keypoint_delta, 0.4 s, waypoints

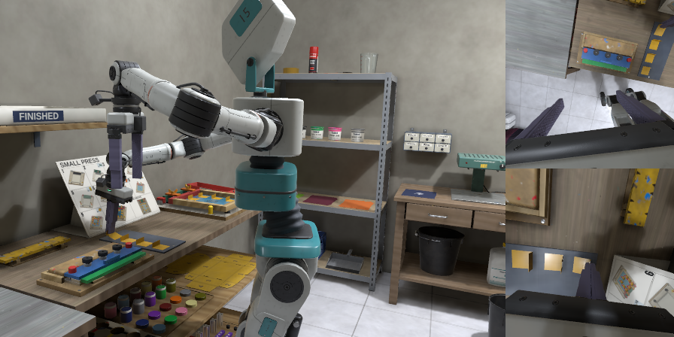R -498 460 1441, -14 99 6, -90 -16 40, 0. L -311 196 1036, 0 100 0, 7 0 100, 128. Base. Camera 1275, 0 15 99, 100 -3 0

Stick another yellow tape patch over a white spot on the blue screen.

R586467611508500495508501495 B500500500
